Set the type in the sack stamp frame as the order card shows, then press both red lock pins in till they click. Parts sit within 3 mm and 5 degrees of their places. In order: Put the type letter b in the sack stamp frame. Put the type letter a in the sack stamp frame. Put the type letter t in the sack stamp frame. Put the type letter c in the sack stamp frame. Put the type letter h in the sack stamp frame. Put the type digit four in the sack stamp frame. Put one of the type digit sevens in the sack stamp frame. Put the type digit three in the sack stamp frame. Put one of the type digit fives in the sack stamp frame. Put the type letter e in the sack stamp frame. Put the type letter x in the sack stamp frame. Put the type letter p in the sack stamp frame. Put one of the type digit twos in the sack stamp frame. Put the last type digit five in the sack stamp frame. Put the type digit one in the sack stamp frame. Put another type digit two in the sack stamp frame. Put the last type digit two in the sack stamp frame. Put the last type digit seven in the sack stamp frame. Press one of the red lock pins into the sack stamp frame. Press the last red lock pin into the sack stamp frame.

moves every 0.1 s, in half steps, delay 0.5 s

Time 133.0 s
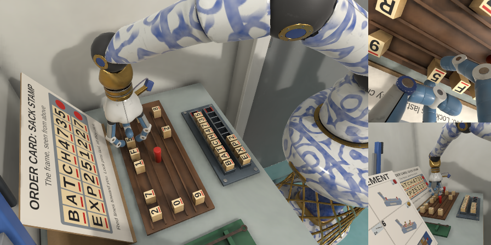C547 R463635357500600500537500407036t500529602i521512646m479512647e532537334

hold
Ri497499499m503499499
Ri496498499m505499498
Ri495498499m506499498
Ri494498499m506499497
Ri493499498m507500497
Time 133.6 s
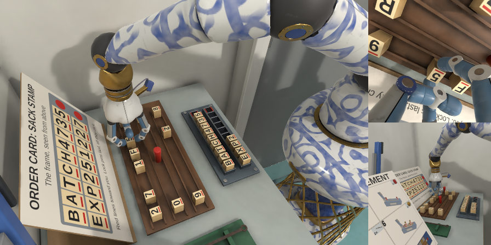C547 R463635357500600500537500407030t500529602i518510647m482510647e532537334

Ri492500498
hold
hold
R500488500
R500474500
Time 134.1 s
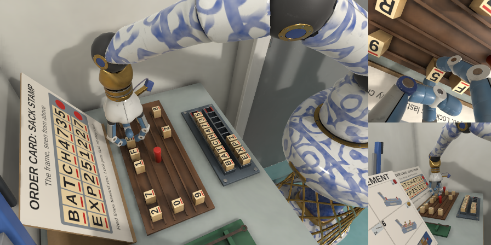C547 R463635357500600500537500407029t500529602i517509647m483509646e532537334

R504448501e515478496
R511430503
R543432504
R577450509501500498500
R598470509
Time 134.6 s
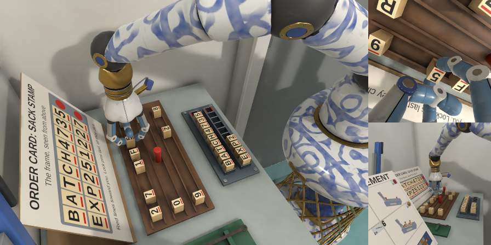C547 R463634357500600500537500407029t500529602i517510648m483510646e533537334

R605486510501502496500e566442492
R607496511e565448494
R607498511501502496500
R609500511
R609502511503500495500
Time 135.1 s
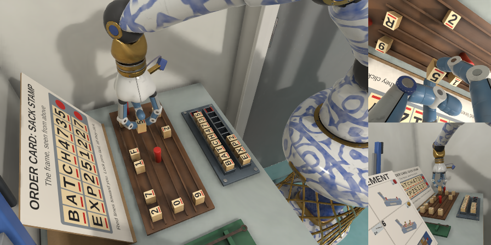C547 R474619358500600500537500407029t500529602i517510648m483510646e542525333

R609506511503500495500
R607510511503502495500e562466520
R594520509501502496500e548478515
R579528507
R550530507501500496500
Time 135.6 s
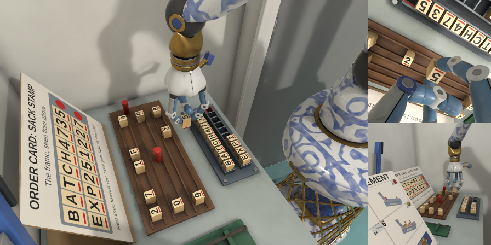C547 R502618361501600501536500407029t500529602i517510648m483510646e560510335

R524526504
R506516500
hold
hold
R500510500502500499500
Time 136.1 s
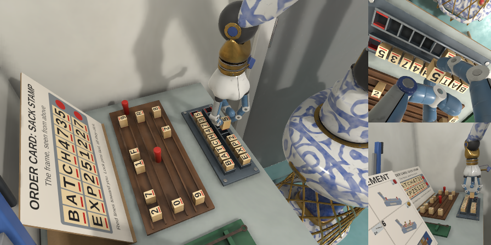C547 R526623364503600502535500406029t500529602i517510648m483510646e575501341

R500520500503498497500
R500522500
R498520501
R501518502
R500516500
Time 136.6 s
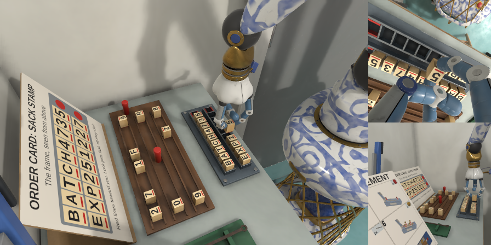C547 R527626364504600502535500406029t500529602i517510648m483510646e574502340

R500512500
R500510500
R500510500
R500510500
R500506500
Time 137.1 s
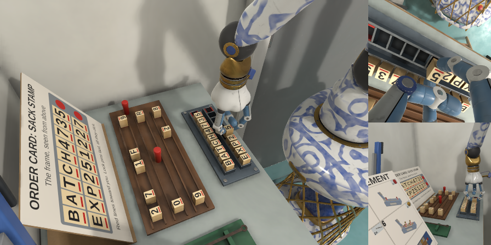C547 R527631364506600504536501407029t500529602i517510648m483510646e569505338

R500502500
hold
hold
Ri504502500m496502500
Ri507504500m493504500
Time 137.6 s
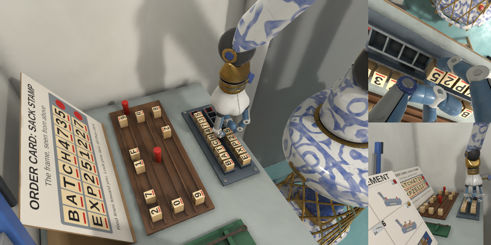C547 R527634364506600504536501407029t500529602i517510648m483510646e566506337

Ri509505500m491505500
Ri505503500m495503500
Ri500500499m499500501
Ri497498499m502499501
Ri497498500m503497502
Rm504496501
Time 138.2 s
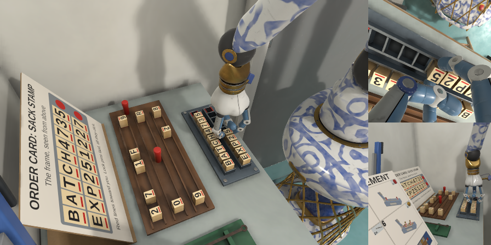C547 R527634364506600503536501407033t500529602i519511647m480511646e566506337

Rm502498500
Rm500500499
Rm498502499
Ri500500499
R500498500
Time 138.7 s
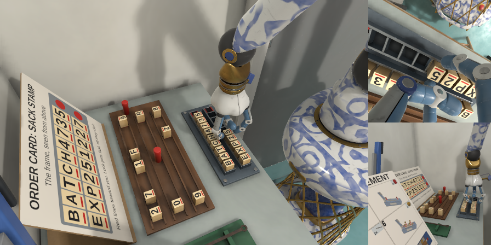C547 R527634364506600503536501407036t500529602i522513647m479512647e566506337

R500488500
R498474499
R481454491501500502500e530486498
R460444482e527490492
R433454469498500501500e499506482
R412474461498500501500e468524469
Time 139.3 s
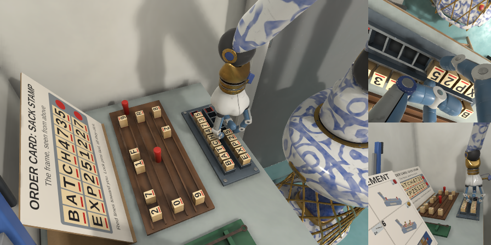C547 R527634364506600503536501407035t500529602i521512646m479512646e566506337

R400488456499500502500e452534464
R400494454e447538467
R400498454497498505500e446542472
R398502454e445546476
R398502454497500505500e444550478
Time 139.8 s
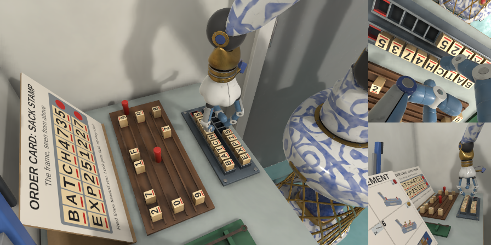C547 R517623360504600503536501407036t500529602i521512646m479512646e571504336

R400506456497500505500e443554483
R407512458e447554488
R419520465497500505500e450552493
R447524475e466538497
R474524489e479524500
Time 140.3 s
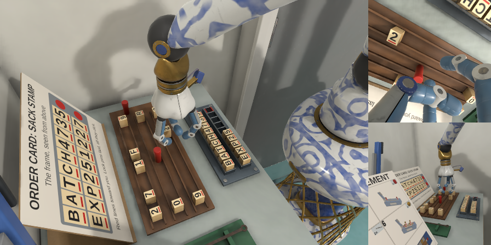C547 R490622347503600502537501407036t500529602i521512646m479512646e557515327

R491514496e492510500
Re498502499
hold
R500502500
hold
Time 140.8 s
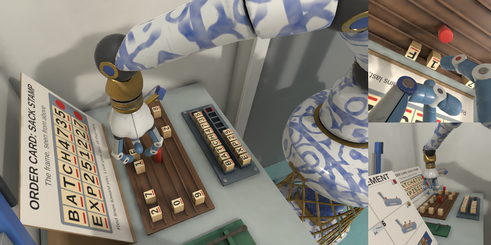C547 R471626338501600501536500407035t500529602i521512646m479512646e544529324

R502510501498498501500
R505518503
R503522503
R500524500
R500522500
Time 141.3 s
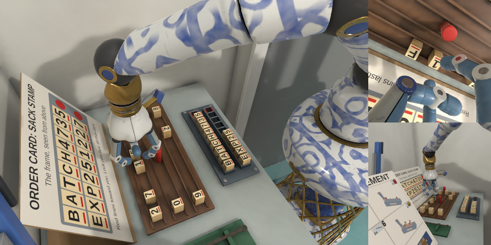C547 R470628338500600500536500407036t500529602i521512646m479512646e543530324

R500518500
R500514500
R500510500
hold
hold
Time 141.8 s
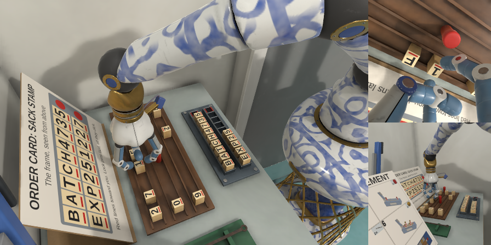C547 R471633338500600500537500407036t500529602i521512646m479512646e541531324

hold
Ri495497500m505497500
hold
Ri496498500m504498500
hold
Ri497499500m503499500
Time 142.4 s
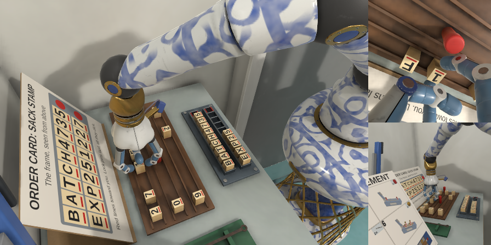C547 R471635338500600500537500407036t500529602i521512646m479512646e540533324

Ri496499500m505499499
Ri494498499m506498499
Rm506498498
Ri493498497m507499497
Ri493499497
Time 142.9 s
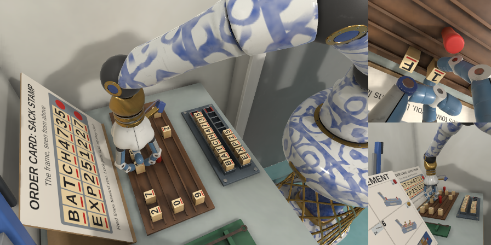C547 R471635338500600500537500407030t500529602i518510647m482510647e540533324

hold
hold
R500488500
R500474500
R500448500
R505430505e523470502
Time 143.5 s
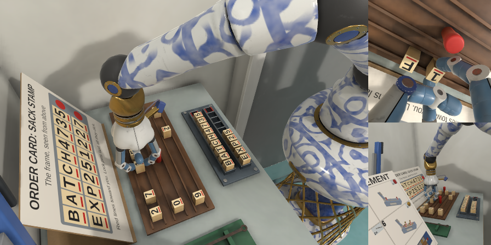C547 R471635338500600500537500407028t500529602i517509647m483509647e540533324

R530432518
R559448531
R579470544502500499500
R589486552
R594498552e554452522
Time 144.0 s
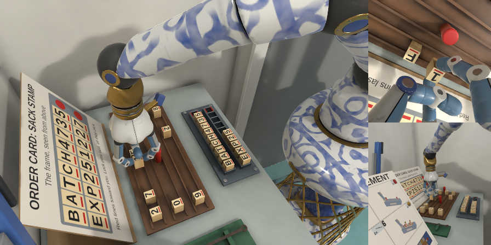C547 R471628338500600500537500407029t500529602i517509647m483509647e542530325

R594500554e553456525
R594500552e552458529
R596502554e554460535
R596504554503498497500
R591510551
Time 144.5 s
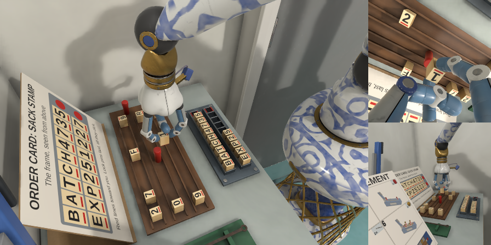C547 R488618348499600500537500407029t500529602i517509647m483509647e555516329

R582520545
R569528539
R544528525
R522526512
R507516504
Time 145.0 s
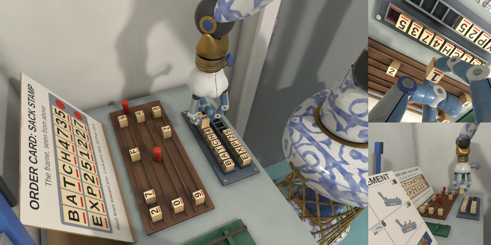C547 R513619362499600501538501407028t500529602i517509647m483509647e570504338

hold
hold
hold
hold
hold
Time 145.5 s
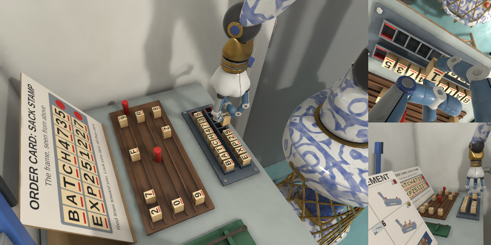C547 R525625369500600501538501408029t500529602i517509647m483509647e574501344

R498510501
R498522499498502501500
R499524498
R500522500
R501518502e481510493
R500516500
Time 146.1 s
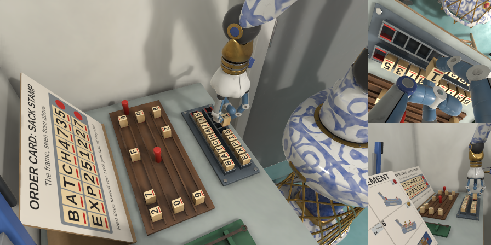C547 R525625369500600502538501408029t500529602i517509647m483509647e573501344

R502512499
R502512499
R500512500
R498512501
hold
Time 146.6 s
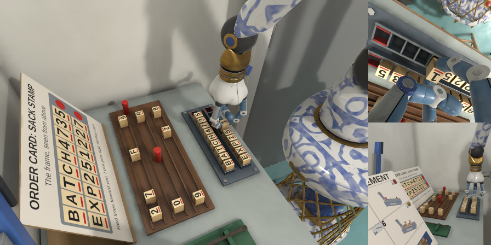C547 R525631369500600501537501407029t500529602i517509647m483509647e567504343

R500502500
hold
hold
Ri504502500m496502500
Ri507504500m493504500
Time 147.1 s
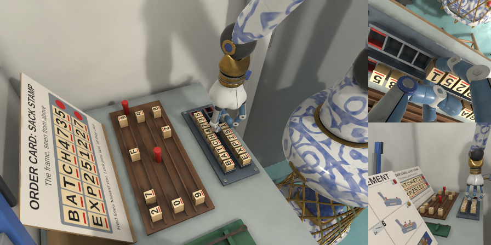C547 R525635369500600501537501407028t500529602i517509647m483509647e564505342

Ri509505500m491505500
Ri505503500m495503500
Ri499500500m499501501
Rm501499501
Ri496498500m503498502
Rm504497501
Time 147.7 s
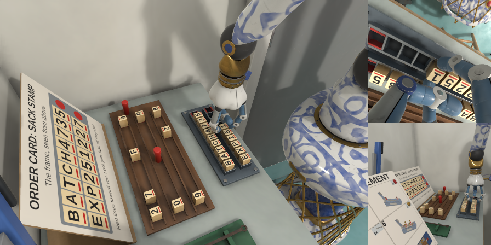C547 R525635369500600501537501407033t500529602i519510647m480510647e564505342

Rm504496501
Rm501499499
Ri500501500m498501499
Ri501501500m497503499
R500498500
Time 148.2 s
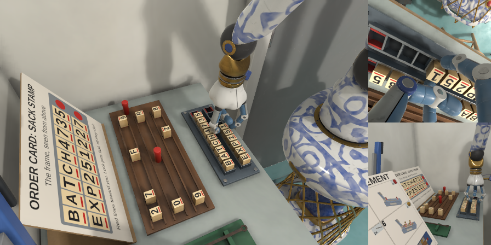C547 R525635369500600501537501407036t500529602i522512647m479512647e564505342

R500486500
R499472498
R489454484
R476444467
R458454441e525496472
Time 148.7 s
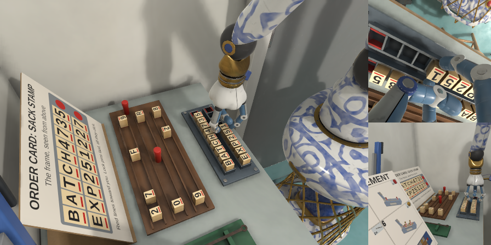C547 R525635369500600501537501407034t500529602i520512647m480511647e564505342

R444470420e502510456
R434486408e485522448
R434494408498498501500e477528448
R435498410
R434500408
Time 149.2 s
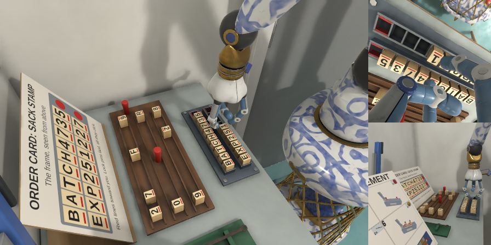C547 R523626366499600501537501407035t500529602i521512647m479512647e572502342

R434500406
R434500408
R434502408e468546453
R435506410498498501500e467550455
R441512417e464550462
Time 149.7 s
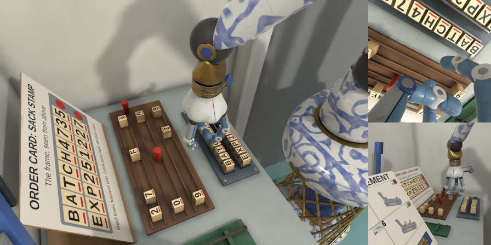C547 R507622344500600501538501407036t500529602i521512647m479512647e569508329

R449520429e467548470
R465524452
R480524474
R492514494
hold
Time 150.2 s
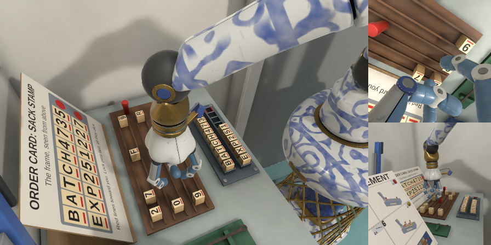C547 R490622319501600501538501408036t500529602i521512647m479512647e561519316

R500500500
hold
R500500500
R503502503
R504506505498502501500
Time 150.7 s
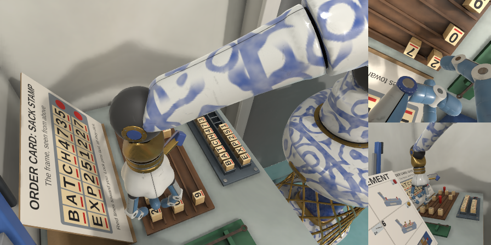C547 R483627308500600501539500408035t500529602i521512647m479512647e555528311

R503510503
R502514501
R500518500
R500522500
R500522500
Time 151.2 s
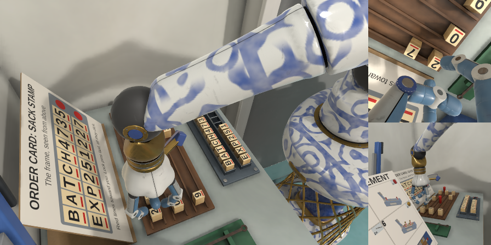C547 R483628309500600500538500408035t500529602i521512647m479512647e555527312

R500518500
R500512500
R500510500
hold
hold
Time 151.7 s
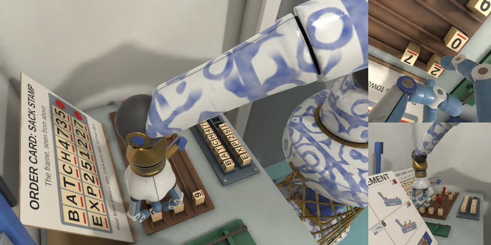C547 R483633309500600499538500407036t500529602i521512647m479512647e554529311

hold
Ri495497500m505497500
hold
Rm504498500
hold
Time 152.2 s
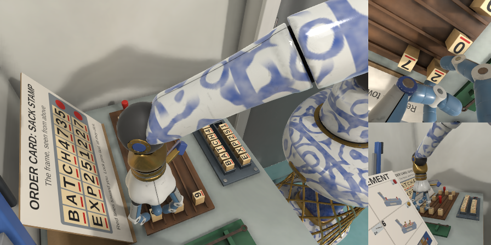C547 R483635309500600499538500407036t500529602i521512647m479512647e553530311

Ri497499499m503499499
Ri496499498m504499498
Ri495499497m506498497
Ri494499497
Rm507499497
Ri493499498
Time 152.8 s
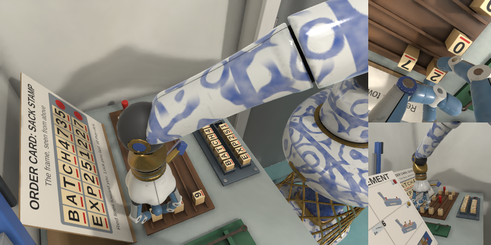C547 R483635309500600499538500407030t500529602i518510647m482510647e553530311

hold
hold
R501488502
R501472502
R503448503e518480503
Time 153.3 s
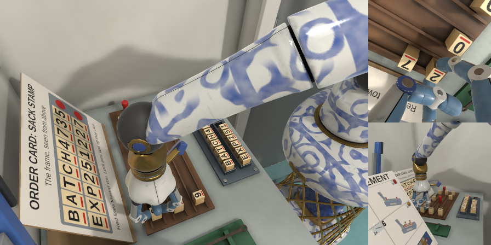C547 R483635309500600499538500407029t500529602i517509646m483509646e553530311

R505430511
R523434537
R542450567
R553470585
R557486590
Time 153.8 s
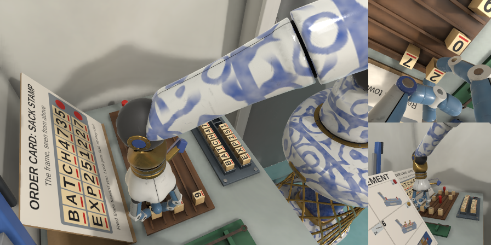C547 R483633309500600499538499407029t500529602i517509646m483509646e553529312

R557496592e528462540
R558500594501498498500e524466541
R560500593e523468543
R558500594e522470548
R558500594499500498500e520474548
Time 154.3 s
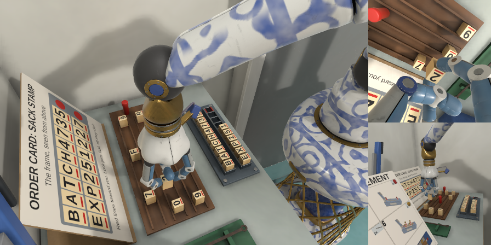C547 R490619321499600499538499407029t500529602i517509646m483509646e562516319

R557502592
R558506594
R557510592502498499500
R553522583
R542530567
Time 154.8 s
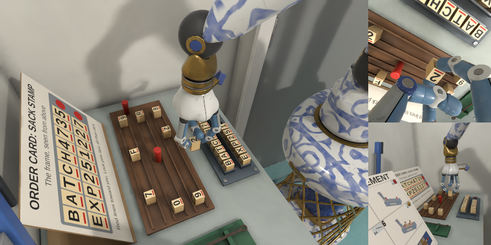C547 R505618345499600499539499408029t500529602i517509646m483509646e569506332

R524532541501500498500
R512528520
R504516507
R501504502
hold
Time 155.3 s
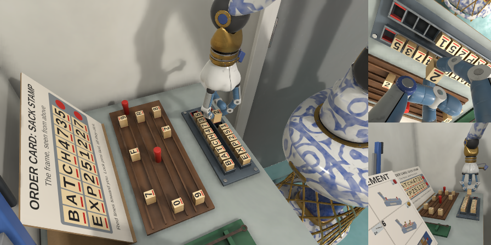C547 R520620369499600498540498408029t500529602i517509646m483509646e573501345

hold
R499510498502500499500e488508487
R499520498501498498500
R498524499501498498500
R499520502
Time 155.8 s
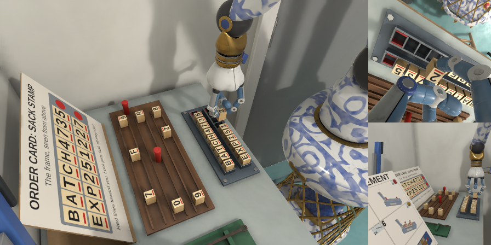C547 R523626374500600498540498408029t500529602i517509646m483509646e569503346

R501516502
R502514499
R500514500
R500512500
R499512498e493502510
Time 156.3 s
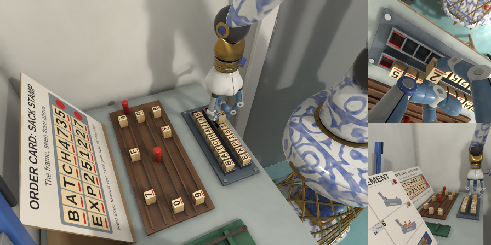C547 R523629374502600499540498409029t500529602i517509646m483509646e565505344

R500510500e493502512
Re496500507
R500502500
hold
hold
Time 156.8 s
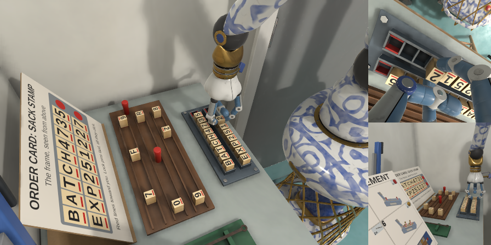C547 R523633374502600499540498409029t500529602i517509646m483509646e561506344

Ri504502500m494503500
Ri507504500m492505499
Ri509505500
Ri505503500
Ri499500500m498501502
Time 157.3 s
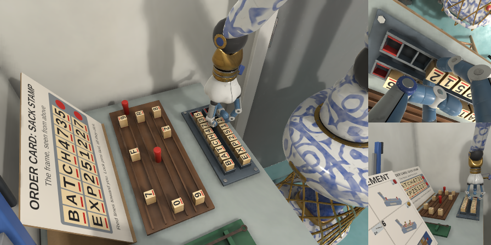C547 R523635374502600499540498409029t500529602i517509646m483509646e560507345

Ri497498500m500499503
Ri497498500m504497502
Ri498499500m504496502
Rm504497501
Rm500500499
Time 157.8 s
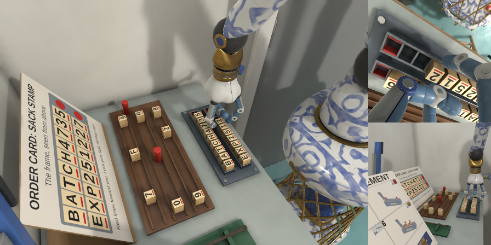C547 R523635374502600499540498409039t500529602i525514646m477513645e560506346

Rm498502499
hold
R500498500
R500486500m499501500
R498472501500504500500
